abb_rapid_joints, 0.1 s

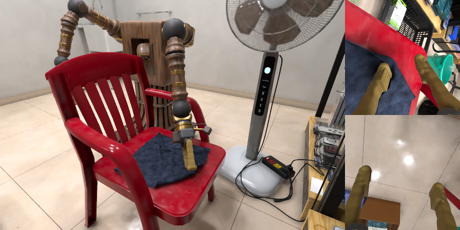R joints 121 1 1 96 -2 -24 2, 475 -239 452, 0 0 -100, 0 100 0, 100. L joints 102 22 -15 79 17 22 -84, 540 569 404, 51 49 -71, 51 49 71, 42. Torso joints 17. Camera 987 797 826, -75 -50 -42, -56 83 0
T_ROB_R: MoveAbsJ [121.1,0.7,0.6,96.2,-2.1,-24.2,1.7], vmax, fine, tool0;
T_ROB_R: g_MoveTo 100.0;
T_ROB_L: MoveAbsJ [102.1,22.1,-14.7,79.1,17.0,21.6,-84.4], vmax, fine, tool0;
T_ROB_L: g_MoveTo 42.1;
Set_torso [17.3];

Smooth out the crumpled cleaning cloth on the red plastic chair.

T_ROB_L: MoveAbsJ [104.5,24.9,-12.6,83.5,9.7,24.6,-85.3], vmax, fine, tool0;
T_ROB_L: g_MoveTo 39.1;
